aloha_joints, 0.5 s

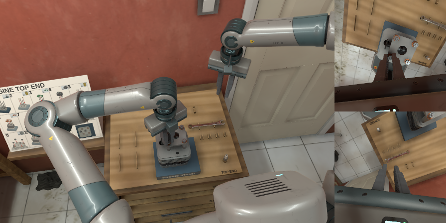R joints 133 20 -126 98 -50 71 89, 583 -102 285, 0 0 -100, 52 85 0, 22. L joints 99 35 -77 129 -73 99 -58, 436 127 236, 0 0 -100, 44 -90 0, 12. Torso joints 633. Base. Camera -5 151 1017, 59 -4 -81, -12 -99 -4
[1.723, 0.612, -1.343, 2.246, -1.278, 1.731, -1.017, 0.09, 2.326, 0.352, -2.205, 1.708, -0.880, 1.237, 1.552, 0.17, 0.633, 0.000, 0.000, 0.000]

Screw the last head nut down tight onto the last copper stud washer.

[1.613, 0.582, -1.217, 2.244, -1.299, 1.839, -2.270, 0.00, 2.324, 0.352, -2.206, 1.708, -0.880, 1.237, 1.552, 0.17, 0.634, 0.000, 0.000, 0.000]
